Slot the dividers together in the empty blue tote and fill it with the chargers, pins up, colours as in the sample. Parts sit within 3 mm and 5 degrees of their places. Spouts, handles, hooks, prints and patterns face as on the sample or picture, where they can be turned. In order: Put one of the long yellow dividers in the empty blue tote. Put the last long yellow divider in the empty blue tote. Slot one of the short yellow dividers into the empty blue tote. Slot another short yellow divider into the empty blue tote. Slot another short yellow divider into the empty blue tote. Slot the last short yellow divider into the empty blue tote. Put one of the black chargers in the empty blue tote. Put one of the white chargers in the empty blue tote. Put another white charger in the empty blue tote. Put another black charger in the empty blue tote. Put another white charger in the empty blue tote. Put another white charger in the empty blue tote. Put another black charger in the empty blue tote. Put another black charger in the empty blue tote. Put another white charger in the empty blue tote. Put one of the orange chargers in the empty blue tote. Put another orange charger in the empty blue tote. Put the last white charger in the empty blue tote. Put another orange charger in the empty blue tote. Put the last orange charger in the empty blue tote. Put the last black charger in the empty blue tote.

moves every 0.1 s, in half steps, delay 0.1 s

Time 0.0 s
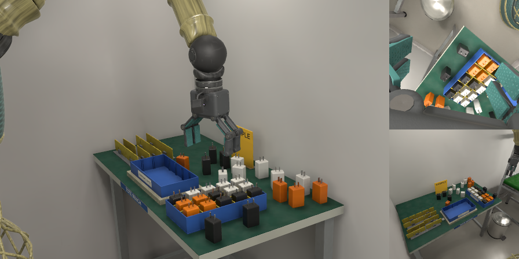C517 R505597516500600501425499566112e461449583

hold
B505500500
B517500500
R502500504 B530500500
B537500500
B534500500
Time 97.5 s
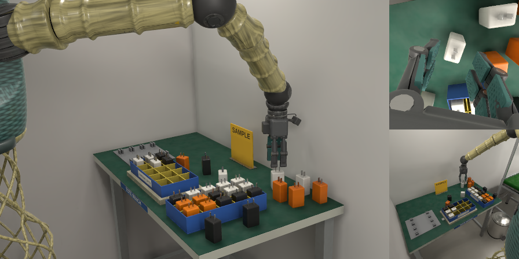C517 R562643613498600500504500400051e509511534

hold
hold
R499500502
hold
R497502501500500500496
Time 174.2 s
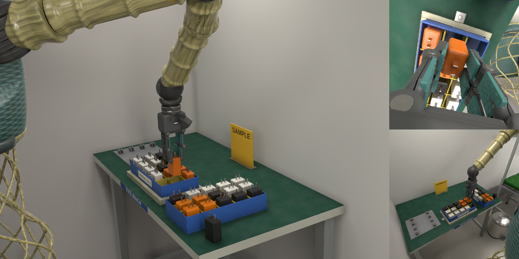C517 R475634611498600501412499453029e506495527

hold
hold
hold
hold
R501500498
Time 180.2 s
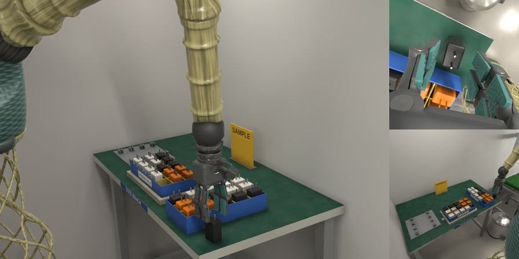C517 R503649535499600500419499441051e491478492

R499518502
R497504501
hold
R498496503500500500467
hold
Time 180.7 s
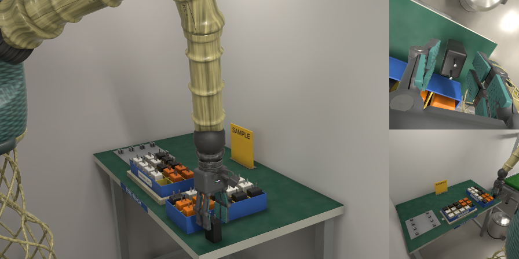C517 R504653535499600500420499441047e492483489

R496498502
hold
hold
hold
hold
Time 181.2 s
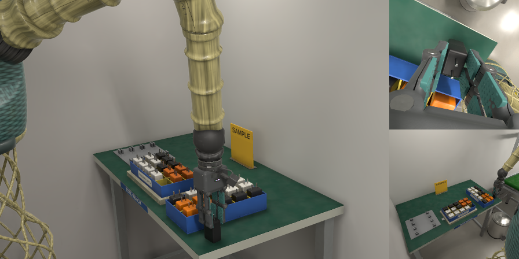C517 R503652535499600500420499441029e492484489

hold
hold
hold
R499472502
R497442505e487436523
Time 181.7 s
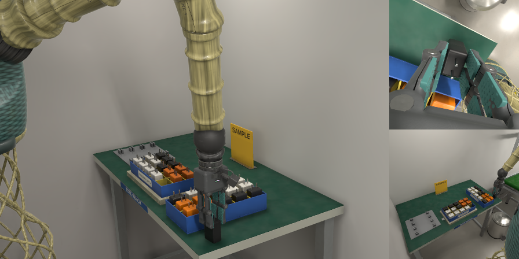C517 R504651535499600501420500441029e492481491

R488414516500502500500e478412531
R479400532500504500500e470404533
R466410559498504499500e475424532
R451434582497504501500e488456530
R444462599499506502500e506492526
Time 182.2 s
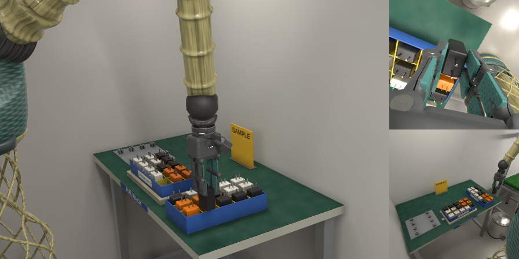C517 R499630544500600500418500443029e486462498

R442486605502506501500e521524524
R444500606502506501500e531542522
R446504603502506501500e534546529
R449506602502508501500e536544541
R445504604503506502500e535540559
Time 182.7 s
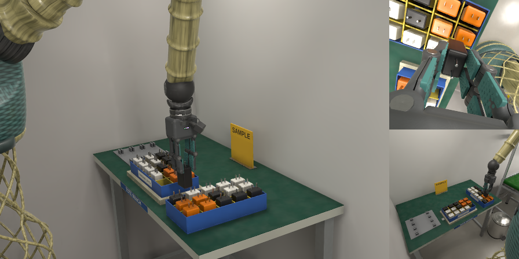C517 R482627575499600499414499449029e494469510

R440502609503506499500e534534582
R439506608503506499500e531530596
R444514599502504501500e525530597
R452522585502502501500
R471528555
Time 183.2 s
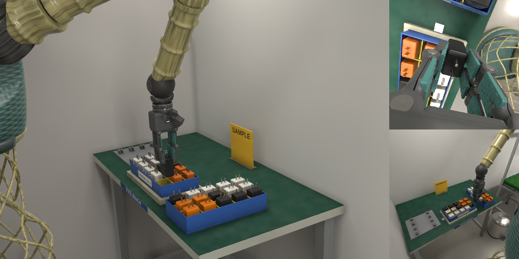C517 R468629600499600500412499452029e500475531

R487530527
R496518511
R498504503
hold
hold
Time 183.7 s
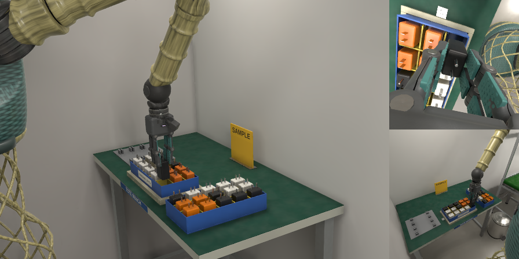C517 R465634606499600501412500452029e503480543

hold
hold
hold
R498524499499502502500
R498552499
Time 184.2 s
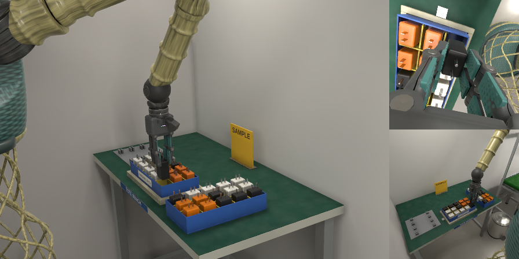C517 R466634606499600501412499453029e503480543

R500564500e516558521
R502562501
R501548498
R498528499
R497510501
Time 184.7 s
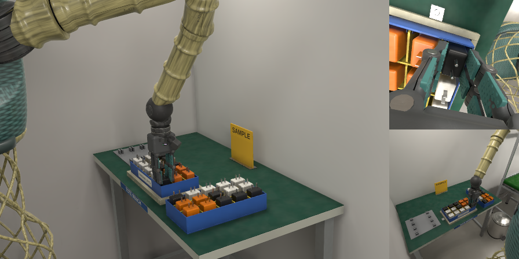C517 R466650605498600500412498453029e506493549

hold
hold
hold
R500504500500500500510
R500502500500500500504
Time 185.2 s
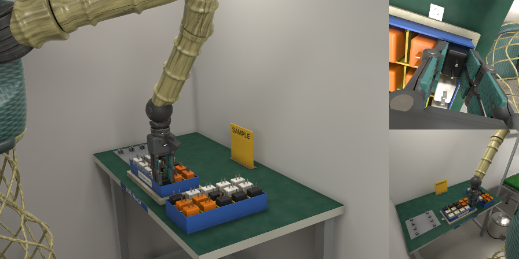C517 R465650606498600500412498453029e506494549

R499498502
hold
R498494499
R498490499
R500470500
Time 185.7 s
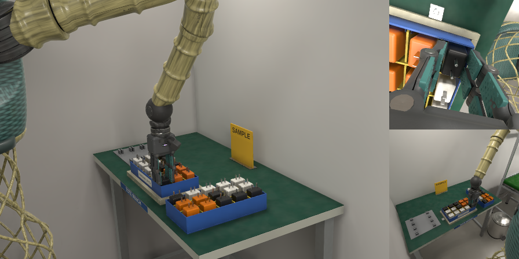C517 R465649605498600500412498453033e506493549

R501446498500500500540
R499418490500500500540e483434453
R498402476500500500540e476424429
R500412452498500499533e473430413
R501432429
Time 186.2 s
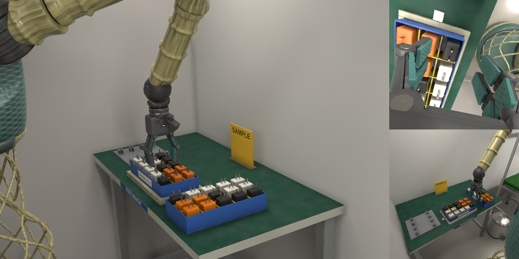C517 R466630602498600501412499453078e503480539

R501458418
R500482410
R501496422e479494419
R499498444e484496443
R499500469
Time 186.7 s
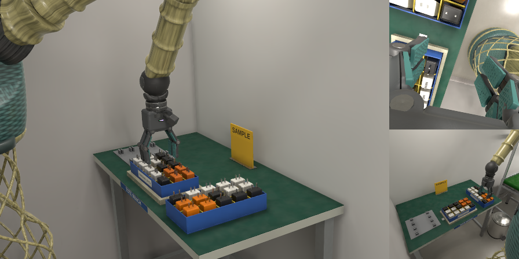C517 R466623581498600501412499453080e495471511

R499500490
hold
R500500500
hold
hold
